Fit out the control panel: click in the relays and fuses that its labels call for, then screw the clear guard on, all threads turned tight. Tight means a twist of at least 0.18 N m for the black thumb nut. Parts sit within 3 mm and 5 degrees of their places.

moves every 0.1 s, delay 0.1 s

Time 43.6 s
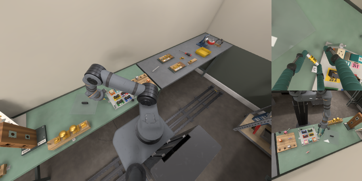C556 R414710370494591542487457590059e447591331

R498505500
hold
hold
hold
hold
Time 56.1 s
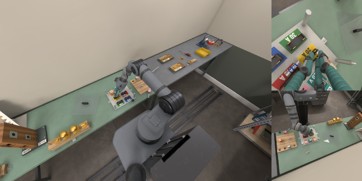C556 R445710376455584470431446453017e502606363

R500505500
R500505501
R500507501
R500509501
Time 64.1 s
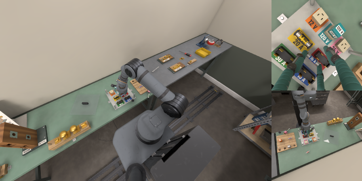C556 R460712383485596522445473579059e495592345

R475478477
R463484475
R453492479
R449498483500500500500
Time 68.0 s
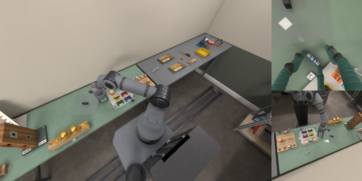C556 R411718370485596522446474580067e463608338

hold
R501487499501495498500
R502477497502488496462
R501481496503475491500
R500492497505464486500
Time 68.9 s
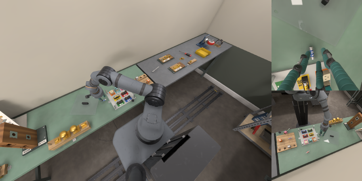C556 R411711368494597523403489524035e456599337

R498498498501457484500
R498499498501457483500
R499499498500457483500
R499498498498457484500
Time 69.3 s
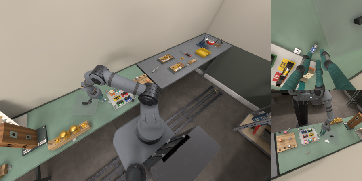C556 R410710367503597524409513460029e447597337

R499498498497458483500
R498498498497458483500
R498499498496458483500
R499499498495458483500e487503495
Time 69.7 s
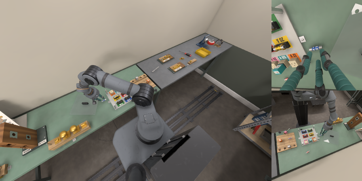C556 R409709366512596525458528414029e439596335

R499498498494458482500
R498498498493458482500
R498499497491459482500
R498499498491459482500
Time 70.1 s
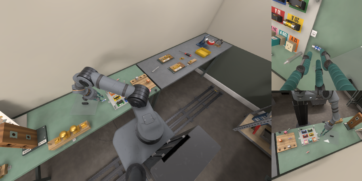C556 R409708365521594527525522406029e432597333

R498498499490459482500
R498498498489460482500
R498498498488460482500
R498498498487460481500
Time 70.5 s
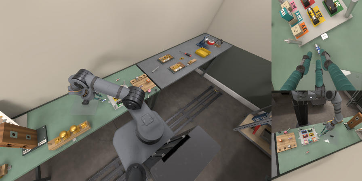C556 R408708365529591528578494437029e426599331

R499498498486460481500
R498499498485461481500
R499499498485461481500
R499499498485462482500
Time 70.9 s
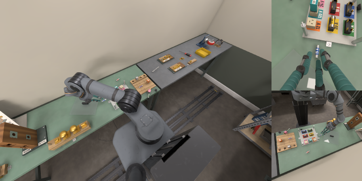C556 R407707364538588529592461496029e420602328

R501502500487469485500
R503506502490478489500
R502505502494489494500
R500502500498497498500
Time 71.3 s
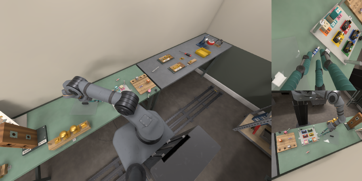C556 R408708364544584531572446545029e417607326

hold
hold
R505508503501499500500
R510516507
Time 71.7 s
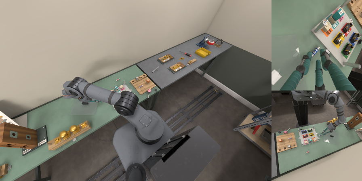C556 R408708364544584531569446548029e417608326

R511518508
R509515506
R507512504500500500500
R504509503
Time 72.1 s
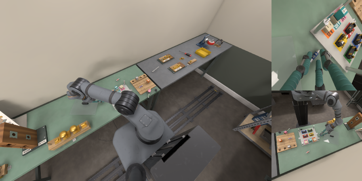C556 R412715366545584532569445548029e418612328

R502505502
R501502501500500500491
hold
R500501500500500500473
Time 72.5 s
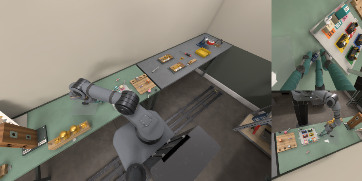C556 R413718367545584532569445548027e418614329

R499501500
R499501501
hold
R500501500
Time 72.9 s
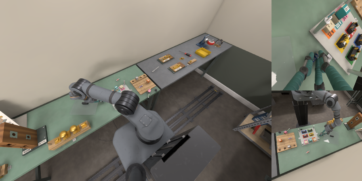C556 R413718368545584532569445548017e418614329

hold
hold
hold
R500498500
R500496500
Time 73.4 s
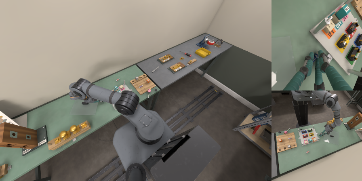C556 R413718368545584532569445548017e418614329

R500492500
R501491500
R501494500
hold
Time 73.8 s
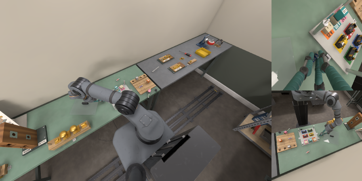C556 R413715367544584532569445548017e419611329

hold
hold
hold
hold
hold
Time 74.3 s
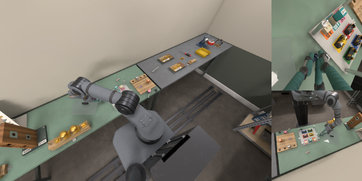C556 R413715367545584532569445548017e418611329

R508491501
R518482501
R532481503500501500500
R544486504e522471513
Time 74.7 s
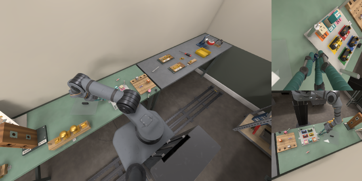C556 R419710368544584532569445548017e420605330

R549490505499501500500
R549492505
R549493505
R549494504500501499500
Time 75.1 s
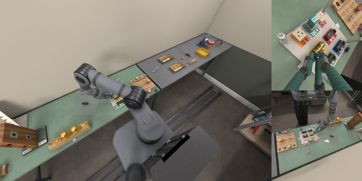C556 R439706370544584532570446547017e430593336

R550496505
R550497505
R549499505
R546502504
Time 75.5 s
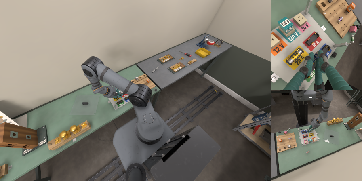C556 R461705372544584531570446547017e441586341

R535508503
R523513502
R511509501500501499500
R502503500
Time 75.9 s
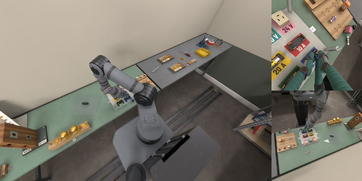C556 R475709373545584531570445547017e449588346

hold
hold
hold
hold
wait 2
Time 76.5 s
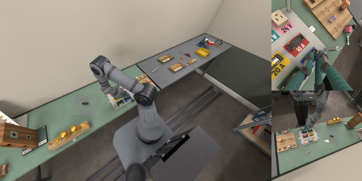C556 R475709373545584531570445546017e449589346

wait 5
R500501501
R500503502
R500504502
R500505500
R500506499
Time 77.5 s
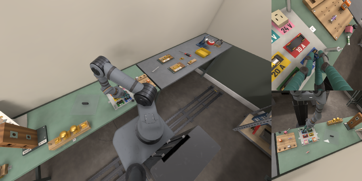C556 R475710374545584531570445546017e449590347

R500506500
R500505500
R499505500500500501500
R499507501
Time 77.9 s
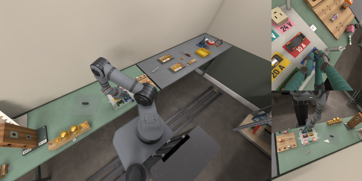C556 R475712374545584531569445546017e449592347

R500508501
R500509501
R500509501
R499511501
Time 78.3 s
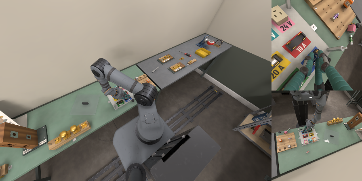C556 R475713374545584531570445546017e448593347

R499513501
R500516501
R500517501
R499500502498500500500
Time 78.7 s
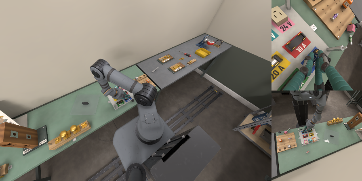C556 R475714375546583533570444545017e447595348

R499501502500500500500
hold
hold
hold
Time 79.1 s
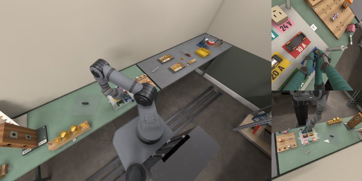C556 R475714374546583532569444545017e448594347

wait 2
R499500502
hold
R499499502
hold
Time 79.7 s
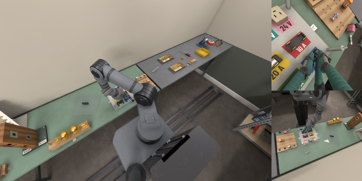C556 R475714374546583532569444545017e447594347

hold
R500500500500500500500
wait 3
R500500500500500500510
R500500500500500500507
hold
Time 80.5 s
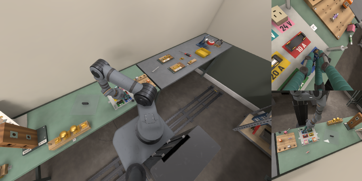C556 R475714374546583532569444545020e447594346

hold
hold
hold
R499488501500503502500
R500477504501508504505
